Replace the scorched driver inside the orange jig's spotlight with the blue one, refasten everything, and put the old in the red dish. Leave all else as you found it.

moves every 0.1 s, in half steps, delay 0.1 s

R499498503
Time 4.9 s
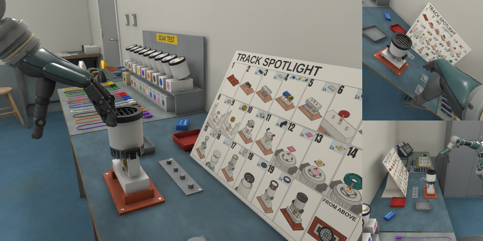C521 R450544368500600500585500552096t515488623i521606624m504606625r487607622l472604602e370514300

B503503497
B510512488
B519524475
R499500509 B528535464
B534542457
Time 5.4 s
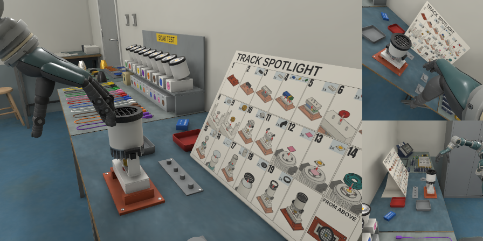C521 R449544370500600501588500548096t515488623i521606624m504606625r487607622l472604602e368513305

B537546454
B537545454
B534540458
B527533465
B519523475
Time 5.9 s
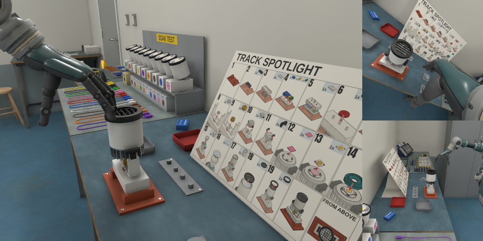C521 R448544381500600500594500533096t515488623i521606624m504606625r487607622l472604602e356514328

B509512487
hold
hold
hold
hold
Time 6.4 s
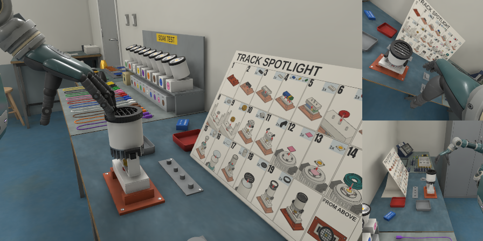C521 R447544381500600501596500529096t515488623i521606624m504606625r487607622l472604602e353514335

hold
hold
hold
hold
hold
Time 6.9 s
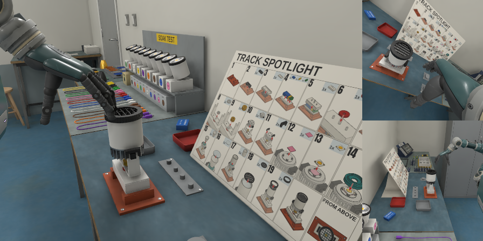C521 R447544381500600500596500529096t515488623i521606624m504606625r487607622l472604602e354514335

Ri501500500r500489501l500498501
Ri502500500m501500500r500458494l502476507
Ri502500500m502500500r502437467l506446496
Rm502500500r503449447l507439468
Rr502477457l505461455
Rl501489465
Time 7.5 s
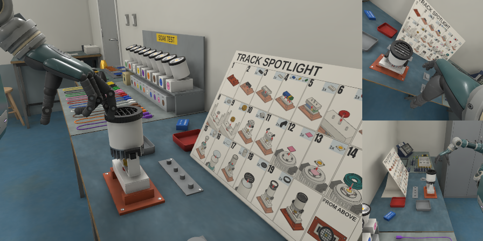C521 R447544382500600500596500529096t515488623i523605624m506606625r489543591l477550598e354514335

Rr500500496l500500486
Ri501498501r500501495l500501494
R508508499503500501500t500506501i500492501m500494500l501501496
R523520494510498503500t500511501i500493501m500488500
R544538487517496507500t500508501i500495500m500489500r500500499
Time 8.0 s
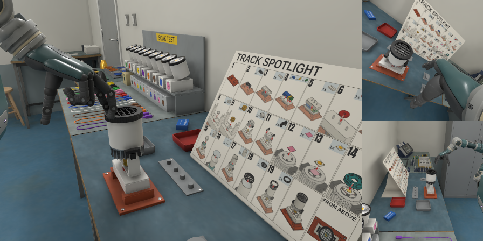C521 R448545381499600501596500529096t515489623i524602625m506605625r490540567l478539561e354514335

R563554480522494509500t500506500i500496500m500495500
R573568485529492511500t500506501m500498500
R573578498534492512500t500518501i500491501m500493500r500500497l500500498
R560582520534492512500t500503500i500499500m500498500r500500499l500499500
R543582544534492512500t500496499m500501500r500500501
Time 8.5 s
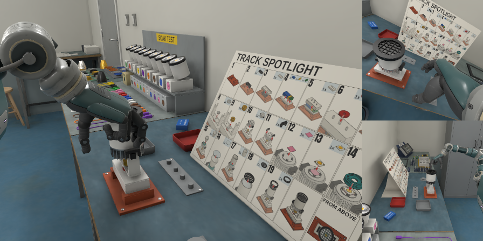C521 R464560379489596524594501535074t515504625i523593626m506593625r490540566l479539559e370528330

R523578562531494510500l500500501
R511570568529494509500r500500501
R502554561524494509500
R500538544517496507500
R500522525
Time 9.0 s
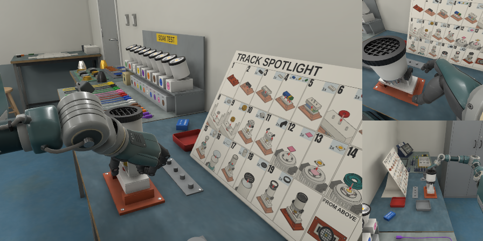C521 R470580394477584549591500542078t515500624i523594626m506594625r490540566l478539560e383542330

R499508511503500501500
hold
hold
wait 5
R496498501
R494496502
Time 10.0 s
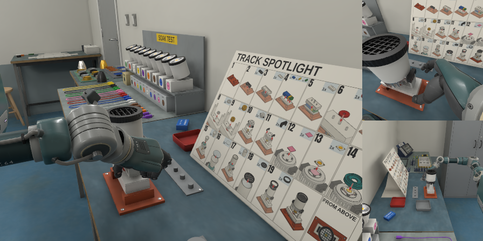C521 R470583398475582552591500542078t515500624i523594626m506594625r490540566l478539560e384544330

hold
R499498503
hold
Rt500502500
R494504506i500499500
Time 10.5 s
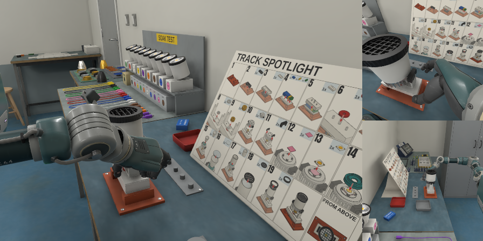C521 R470582398475582552591500542078t515500624i523594626m506594625r490540566l478539560e384543330

R489514512t500512501i500495501m500495500r500500499l501500499
R489524517t500502500i500498500m500497500r500500499l501500500
R488528519500502500500t500507500i500498500m500497500
R488530521t500496500r500500501
R488528521
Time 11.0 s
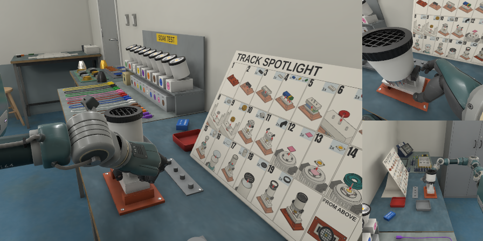C521 R468587401476582552591500542069t515507625i523591626m506591625r490540566l479539559e384543330

R489526518
R491522516
R493514511
R496506506
hold
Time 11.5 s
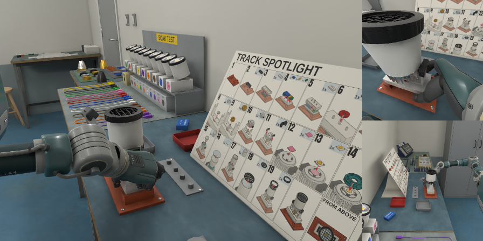C521 R466594405476582552591500542071t515504625i523591626m506590625r490540567l479539560e384543330

hold
R499498503t500501500i500499500m500497500
Rt500507500i500493500m500491500
Rt500510500i500490500m500488500
Rt500509500i500490500m500488500
Rt500498500i500491500m500495500
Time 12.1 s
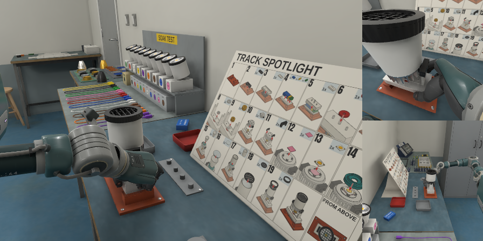C521 R466594405476582552591500542057t515510625i523583626m506581626r490540567l479539560e384543330

Rt501511499i500497499m500494498r500500499
Rt502535493i499487498m500484495r500500497l500500498
Rt505555481i498477495m499475491
Rt506556478i498475494m499473490r500500497l501500497
R498492501t506558475i498470492m499468488r500500497
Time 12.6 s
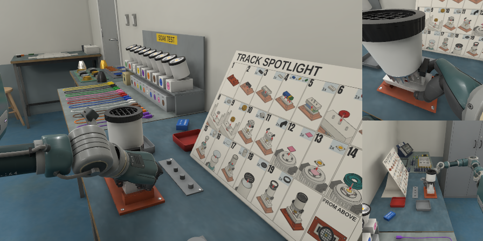C521 R466594405476582552591500542052t515512625i523580625m506580625r490540564l479539558e384543330

R500484500t506556476r500500497l501500497
R501480502t505551480i498473493m500471490r500500497
R498476501t505544485i498477495m500475492r500500497l500500498
R498484501t504537490i498482497m500479494l500500498
Rt503529494i499486498m500483496r500501497l500500498
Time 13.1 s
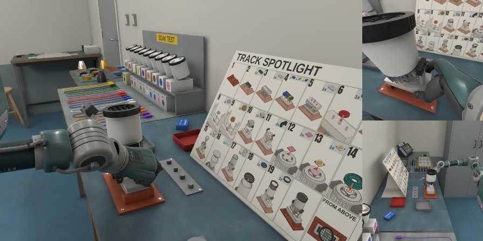C521 R466591405476582552591500542052t515512624i524580625m506580625r490540560l479539554e384543330

Rt502520497i499491499m500487498l500501498
Rt501515498i500493499m500490498r500501498l500501498
Rt501515498i500494499
Rt501523497i499490499m500487497r499501499l500501499
Rt503536492i499484497m500481495r499502500l500501500
Rt505552482i498475494m499473491
R498498501t503541489i498481496m499479494r500501500
R498508501t501512499i499495500m500494499r500499500
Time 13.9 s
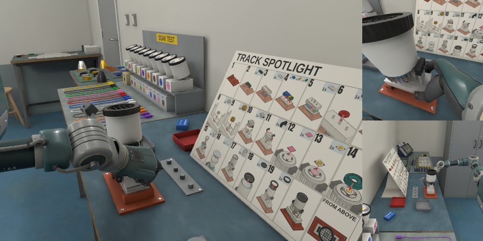C521 R466591405476582552591500542052t515511624i524579625m506579625r490543557l478541551e384543330

R498516501t500499500i500501500m500501500
R498512501t500498500i500502500m500502500
Rt500498500i500502500m500502500
Rt500498500i500503500m500502500
Rt500495500i500506500m500506500r500499502l500499501
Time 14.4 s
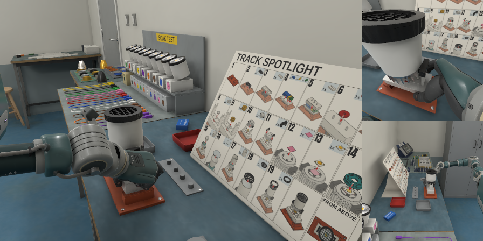C521 R466593405476582552591500542059t515508625i523582625m506582626r490541557l478541551e384543330

Rt500491500i500511500m500511500r500500503l500498504
Rt500487500i500515500m500515500r500499503l500499503
Rt500485499i500516500m500517500r500501505l501499506
R499494498t500488498i500512499m500514499r500499505
R503480490i500507499
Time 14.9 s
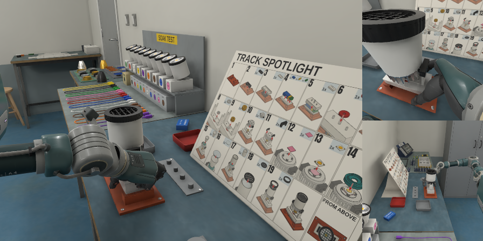C521 R466594405476582552591500542095t515491624i524602625m506601626r490541562l478539557e384543330

R505462484499500498500r500499503l500500502
R506440481494500496500m500501500
R507424483487500494500
R502414493478500491500t501501500
R496412506470498487500
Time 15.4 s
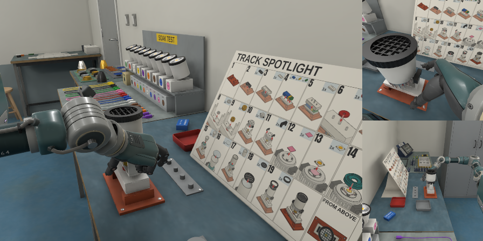C521 R468580400479586547591500542096t515487623i523604625m506607625r490540566l478539560e383542330

R494412513468498486500
R492416513468500486500
R487426524468500486500
R481440536468500486500
R474460553470500487500
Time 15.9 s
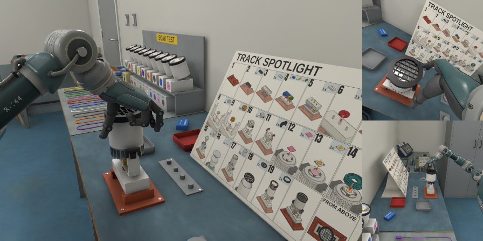C521 R467558403491598519591500542096t515488623i523604625m506607625r490540566l478539560e396554334

R469476564473500488500
R473488556480500490500
R480496539487498494500
R488500519493498498500
hold
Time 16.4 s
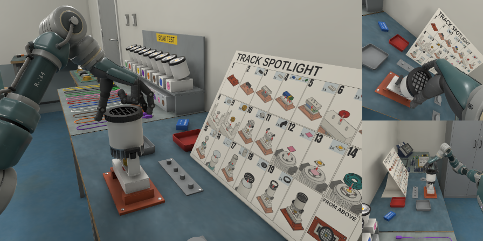C521 R462554415500600500591500542096t515488623i523604625m506607625r490540566l478539560e414559346

hold
hold
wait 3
R499498503t500506502i500496501m500496500
R501498502t500512501i500491500m500491500
R500498500t499514501i500489500m500488500
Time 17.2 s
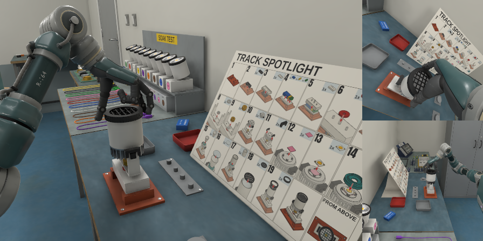C521 R462554415500600500591500542096t516491624i523601626m506604625r490540566l478539560e415559347

Rt499500500i500504499m500488500
Rt500510504i500499501m500497500
Rt501534505i499485503m500486500r500501498l501500498
Rt502558498i498471502m500475498r500500497
Rt502562492i498470501m500469496r500500497l501501497
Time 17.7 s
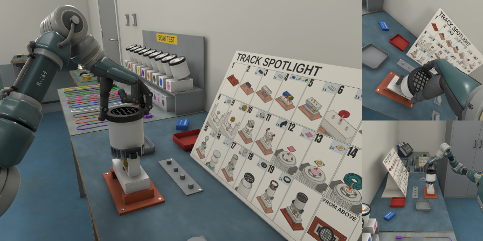C521 R462554415500600500591500542084t516498626i524597626m506597625r490540565l479539559e415559347

Rt502559490i498469500m500468495r500500497
Ri498468500r500500497l501500497
Rt501556490m500467495r500500497l500500498
R499494503r500500497l500500498
R498478501r500501497l500500498e499484496
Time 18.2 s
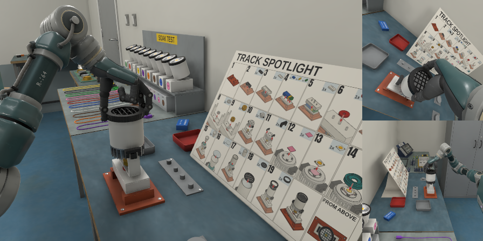C521 R462554415500600500591500542080t517501626i524596626m506597625r490540560l479540555e415559347

R504460499e504470501
R525452485r500501498l500501498
R550454472
R571470461
R578484456r499501499l500501499
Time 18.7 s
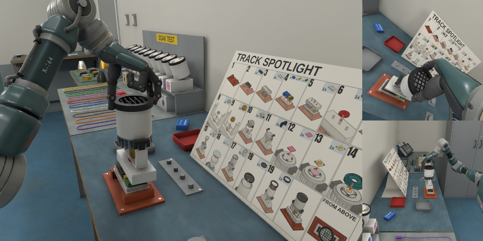C521 R470545411500600500591500542081t516501626i524596626m506597625r490541557l478541552e418554349

R579494454
R579494454501500497500
R581494453r500501499
R581492453
R580494456
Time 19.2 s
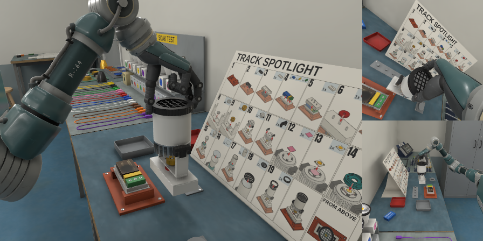C521 R493545397499600500591500542081t515501626i524596626m506597625r490542556l478542551e422554353

R580494456
R576504457
R569518461
R544540474
R518556490
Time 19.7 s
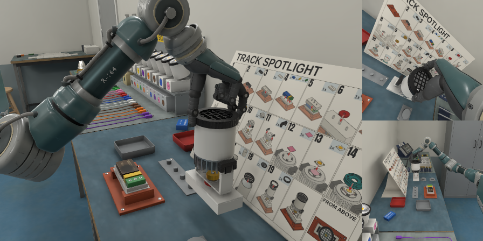C521 R514549386499600500591501542081t515501626i524596626m506597625r490543556l478542551e429550361

R501552497
R497538503
R495524504
R497516503
R497504503t503556491
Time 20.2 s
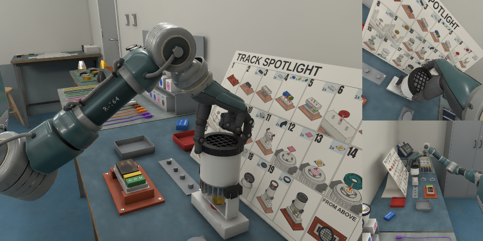C521 R515562385500600500591500542081t515501626i524596626m506597625r490543556l478542551e426557358

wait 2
R498498501
R498502501t502543497i498476501m499475498
R498500501t500515501i499492501m500491500
R498498501t499500500i500501500m500501500
Rt499500500i500502500m500502500
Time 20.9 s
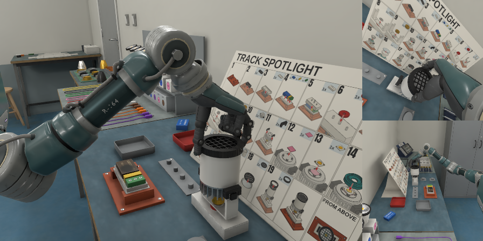C521 R515562385500600500591500542082t516499626i524596626m506597625r490543556l478542551e426557358

Rt499500500i500502500m500502500
Rt499500500i500502500m500502500
Rt500499500m500503500
Ri500501500m500502500
R496496501
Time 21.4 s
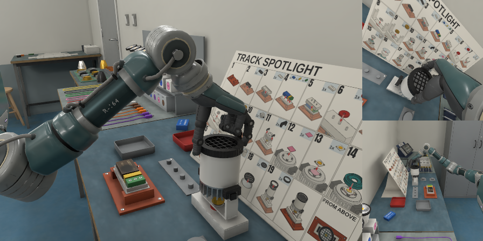C521 R515562385500600500591500542090t515495625i524601626m506601625r490543556l478542551e426557358

R496484501
R496472501
R497468503i500499500
R497472503
R496482501t500499500i500501500m500503500r500499502l500499501
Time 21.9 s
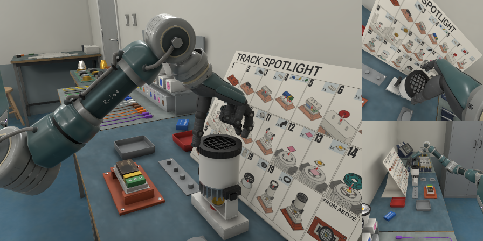C521 R515557385500600500591500542090t516495625i524600626m506601625r490543556l478542551e427555359

Rt500497499i500503499r500497503l500499504
Rt500496499i499503499r500498506l500499503
Rt500496499r500499504l501499505
R495496504t499502500i500497500m500497500r500500507l501499506
R481490513t500509500i500491500m500492500
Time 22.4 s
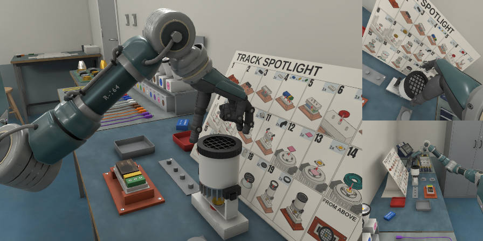C521 R515556385500600500591500542096t515491624i524603625m506604625r490540562l478540556e428554360

R464482523t500512500i500487500m500488500
R441474537t500509500i500495500m500488500
R421476548t499504500i500495500m500495500
R411494556i500499500m500499500
R410516558t500508500i500494500m500498500r500500499l500500499
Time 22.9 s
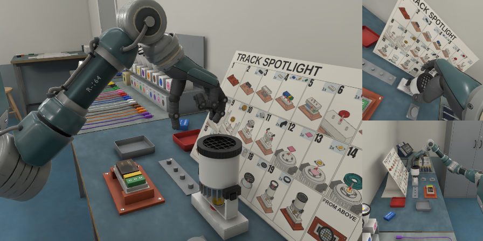C521 R501551394501600500591499542071t515504625i524590625m506591625r490540566l479539560e425556356

R414540557t500501500i500499500r500501500
R419556553t501507500i500496500m500495500r500500499
R422564550t500497500i500501500m500499500r500500501
R424568549499500503500
R424568549
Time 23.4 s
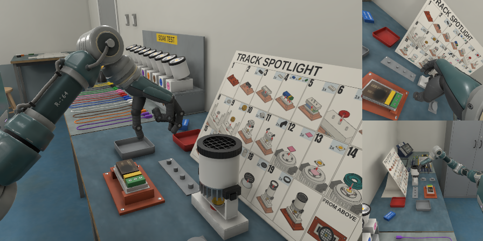C521 R479564408501600500591499542064t515508625i524587625m506587625r490540566l478539559e414561346

R426568549m500501500
R429566546
R436562541
R457552528
R477540514
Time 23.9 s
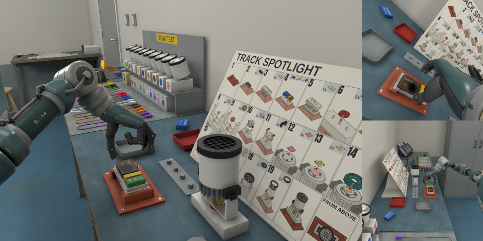C521 R461582419500600500591500542068t515505625i524588625m506588625r490540567l478539559e404563340

R492522507
hold
hold
R498498501
hold
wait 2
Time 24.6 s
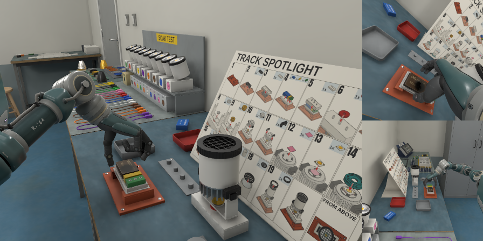C521 R459586420500600500591500542068t515505625i524588625m506588625r490540567l478539559e402563339

R498510501t500504500i500495500m500494500
R496522501499498498500t500509500i500489500m500489500
R496526501t500510500i500488500m500488500
R497520503t500510500i500488500m500488500
R499512503t500509500i500495500m500495500
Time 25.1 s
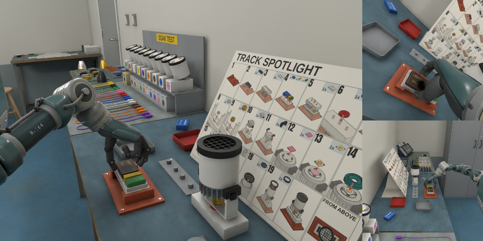C521 R459591420500600500591500543048t515514625i524577626m506577625r490540567l478539559e401562338

Rt500509500i500495500m500495500
Rt500501499i500498499m500498499r500500499
Rt501507498i499495499m500495498r500500497l501500499
Rt501514497i499492498m500492497l501500497
Rt501516497i499492499m500492498r500500497
Rt501517497i499490499m500490498r500500497l501500497
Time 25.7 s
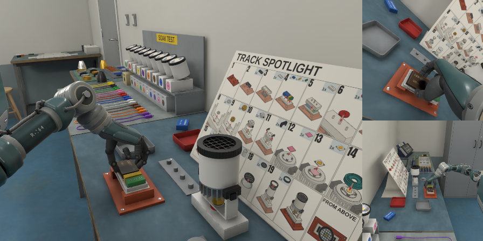C521 R459592420500600500590500543040t515518624i523573625m506573625r490540564l479539558e400563337

Rr500500497
Ri499490498r500500497l500500498
R496498501r500500497l500500498
R496482501
R496464501r500501497l500501498
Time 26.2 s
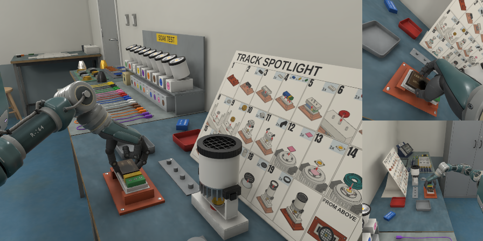C521 R460592420500600500591500543039t515518624i524572626m507573626r490540560l479540554e400563337

R497454503
R497460503
R499476503r500501499l500501499
hold
R498496501
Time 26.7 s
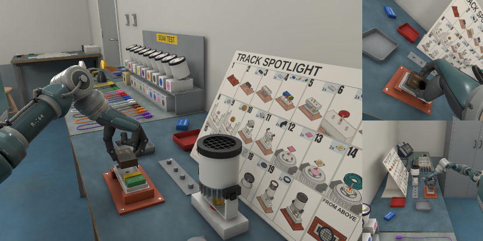C521 R459583420500600500591500543039t515518624i524572625m507572626r490541557l478541552e403563339

Rt502517497m499491497r499501499l500501499
R499498504
R511496519e522510516
R523492536500498500500
R539486558500494500500
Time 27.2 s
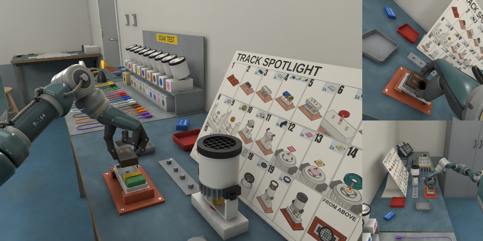C521 R460582422500600500591500542039t515518624i523572625m506572625r490542556l478542551e406564341

R553484575500492500500
R559482585500492500500
R560480589500492500500
R560480589499492498500
R562482589499490498500
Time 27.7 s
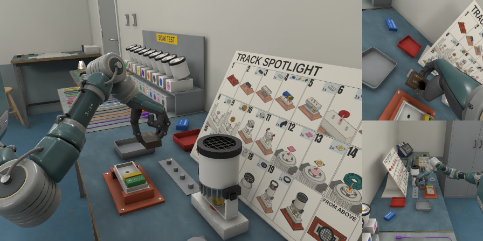C521 R475578441499600500587501549039t515518624i523572625m506572625r490542556l478542551e427571363

R562490589502490499500
R562502589502492499500
R561518585501492497500
R558532582501492497500t500517497r500501500
R553546575501492497500
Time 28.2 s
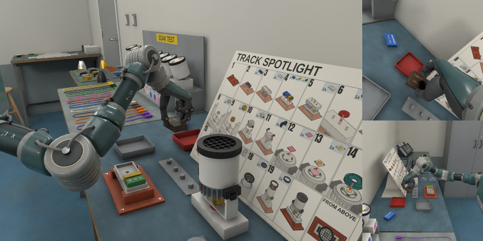C521 R492578465499600500583501556039t516518624i523572625m506572625r490542556l478542551e440570387

R548552566501492497500
R536544549
R524530532501498497500
R510514516
hold
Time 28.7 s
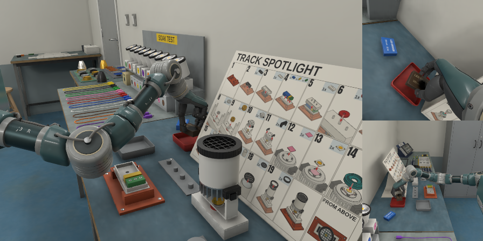C521 R504589481500600499580500561039t515518624i523572625m506572625r490543556l478542551e442572402

R498498501
Re501494497
hold
hold
hold
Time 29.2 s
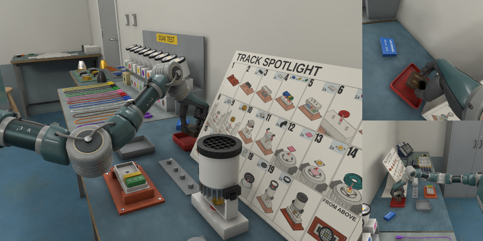C521 R504590481501600500580500561039t515518624i523572625m506572625r490543556l478542551e442572402

R495512504
R492526507
R494534506
R497534503500498500500
R498528501
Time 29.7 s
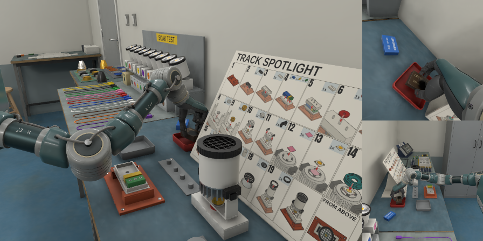C521 R503595482500600500580500561039t515518624i523572625m506572625r490543556l478542551e441575402

R498518501
R498508501
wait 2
Rt500509499i500496499m500496499
Rt500501500i500500501m500499500
Rt500499500i500501500m500501500
Rt500499500i500502500m500502500
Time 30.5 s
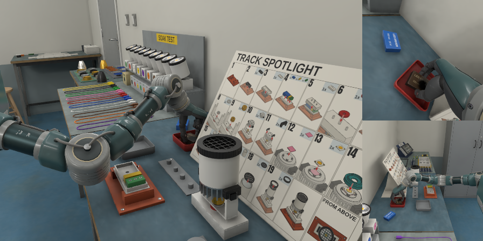C521 R503599482500600500579500561041t515516624i524572626m506572625r490543556l478542551e441577401

Rt500498500m500502500
Rt500498500i500503500m500503500
Rt500492500i500509500m500509500r500499502l500498503
Ri500511500m500511500r500498506l500499503
Rt500495500r500499505l500499503
